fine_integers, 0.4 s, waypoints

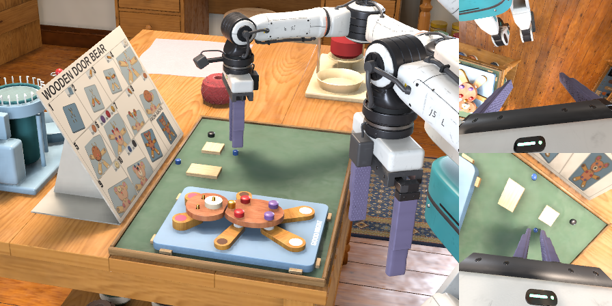R 397 -512 849, 1 0 -100, -5 -100 0, 25. L 357 178 1020, 0 0 -100, 0 100 0, 128. Camera 750 1000 1601, -19 -87 -45, -98 21 1
39698,-51171,84880,31395,-710,105,2510,35697,17846,102040,17,-31407,-3,12800

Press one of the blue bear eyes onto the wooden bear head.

39720,-51150,83826,31392,-711,113,2510,35698,17844,102039,17,-31406,-3,12800
